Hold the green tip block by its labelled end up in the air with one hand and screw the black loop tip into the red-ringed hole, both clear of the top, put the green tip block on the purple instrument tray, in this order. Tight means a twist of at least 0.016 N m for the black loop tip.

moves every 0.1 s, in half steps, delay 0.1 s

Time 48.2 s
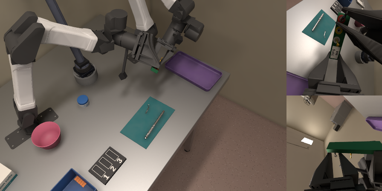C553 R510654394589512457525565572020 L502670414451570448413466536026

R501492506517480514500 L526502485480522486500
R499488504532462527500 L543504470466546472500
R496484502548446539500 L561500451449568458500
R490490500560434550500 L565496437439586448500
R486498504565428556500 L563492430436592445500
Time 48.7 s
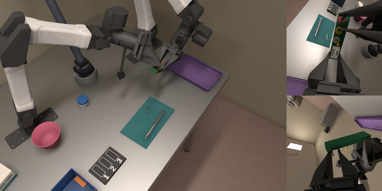C553 R510654395593530478502555583020 L508672410449569449421485559026

R480504509565426559500 L548482426438596446500
R477498509565424559500 L535472420438596446500
R478488508568424556500 L519462417438596446500
R483486504568424553500 L505454416438596446500
R484488500564434548500 L491452426446588453500
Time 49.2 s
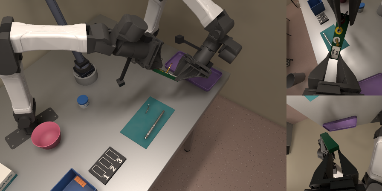C553 R507654397564561548440500580020 L519669394445571455485544588026

R486490499552446540500 L483454442456572462500
R490490497537464528500 L481464464469550475500
L486476483483528489500
R497492500510494503500 L489488494494512498500
R502498501504498501500
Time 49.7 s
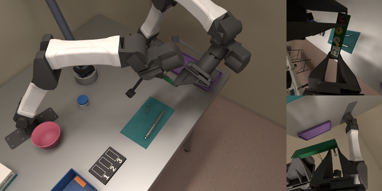C553 R505653397524550583421460547020 L518662383445574460539565566026

hold
hold
hold
R500506500500500500480
hold
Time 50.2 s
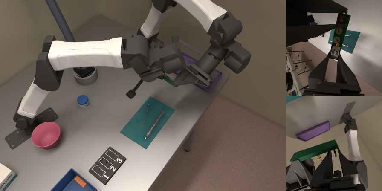C553 R504652397522549585421458545020 L518662383445574461542565564026

L496494499
R501500498
hold
hold
hold
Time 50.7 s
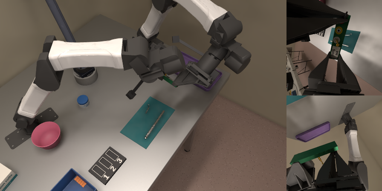C553 R504653397522549585421457545004 L518662383445574461542565564026

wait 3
R504498501495506493500 L498498506505490509500
R507498501483518483500 L503506518514474517500
R510502498466538472500 L504518537529450534500
R515504497449556458500 L501528558543428548500
R518506494440570450500 L496530571554412557500
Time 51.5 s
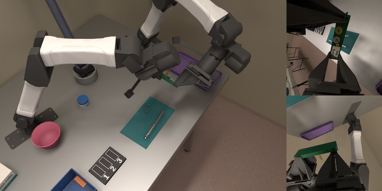C553 R505653397533553578423467555004 L519664385445573460529562573026

R518508491438576446500 L481526577557404563500
R515504489438578444500 L465518577559400564500
R512500492436578442500 L451510576558400565500
R508500494436578442500 L440500570558400565500
R507504498435576444500 L427490564558402565500
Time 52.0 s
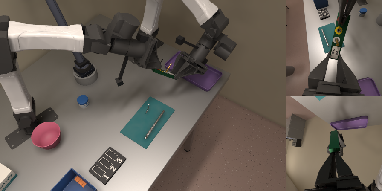C553 R509654395583552518464527589004 L517672403447570453452521585026

R500504503443568450500 L427484551551410560500
R501504506452554458500 L434484536543426551500
R498502512470534470500 L451488522529450537500
R498502512483516483500
L486494504505486512500
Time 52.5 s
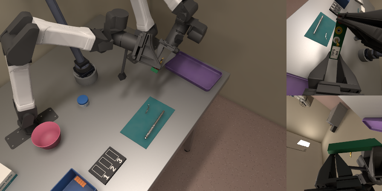C553 R510654393590516459522564574003 L503671413451570448414470541026

hold
hold
R500504510497498500516
L493496499
R499504507
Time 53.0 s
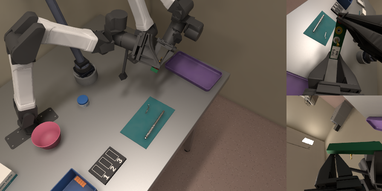C553 R510654394589512456527564572012 L503670414453570447412468536026

hold
R500500503505492507500 L502498494494508501500
R500494503517480514500 L521500487482524490500
R499488504532462527500 L541502472468548473500
R497484500548446539500 L561500454450570457500
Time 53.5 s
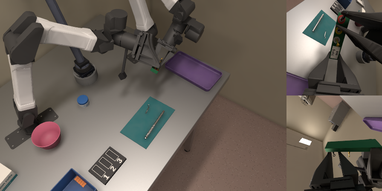C553 R510655395591516461520564574019 L503671414451570448414469540026

R492488501559434551500 L565496440439586448500
R485498506564428558500 L562492431438592446500
R480504509567424560500 L548484423438596446500
R477500509568422559500 L536474416438598446500
R478488508569424554500 L520464416438598446500
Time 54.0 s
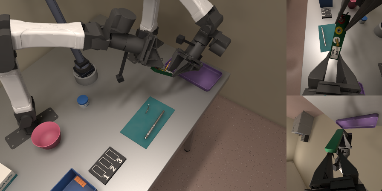C553 R509655395582555519462526589019 L516671402446570453453522586026

R482484506568426553500 L505454419438596446500
R483486502562434548500 L492452428444588451500
R487490500552446540500 L482454444454572462500
R490492497538464526500 L479464462469550475500
R494492498523480513500 L484478482483528489500
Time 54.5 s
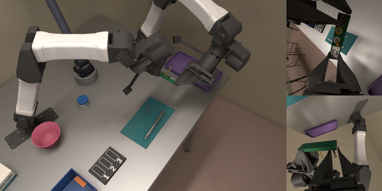C553 R505654397536556574424471559019 L519665386445573459524561576026

hold
L494492498
R506504499
hold
hold
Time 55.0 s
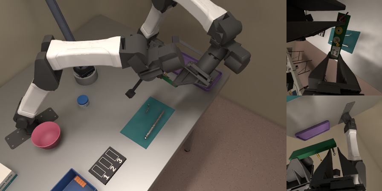C553 R504651397522548585421458545019 L518662383445574461542565563026

R504508501500500500480
hold
hold
hold
hold
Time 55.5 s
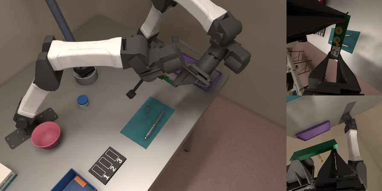C553 R504652397522548585421458545004 L518662383445574461542565563026

hold
R503508500495506496500 L498498506506490508500
R504508501485520487500 L504506517516474518500
R510510498466538475500 L504518537530450533500
R513512497449556461500 L504524558545426550500
R515512494438570452500 L494524573553408559500
R516512490435578447500 L479520579558400565500
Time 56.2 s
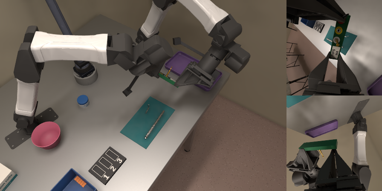C553 R506652397543556571426477563003 L520667388446573459517558580026

R512510489435580447500 L464514579559400567500
R509508489436580445500 L449506577558398568500
R506508489436580445500 L434496570558398568500
R504514493435578447500 L422486563558400568500
R500514497441570452500 L422480550553410562500
